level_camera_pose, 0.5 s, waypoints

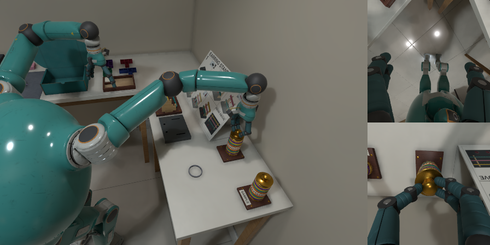R 265 610 605, -1 100 1, -36 -1 93, 19, tips 0 -18 145, 12 17 146, -12 18 147. L -367 568 874, 0 100 0, 89 0 -45, 126, tips 0 75 145, 12 -74 147, -12 -74 147. Base. Camera 758, 4 69 73, 100 -6 0
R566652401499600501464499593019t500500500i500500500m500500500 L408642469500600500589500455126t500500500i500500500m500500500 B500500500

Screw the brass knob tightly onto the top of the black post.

R566653402501600501570499571004t500515494i500489496m500487496
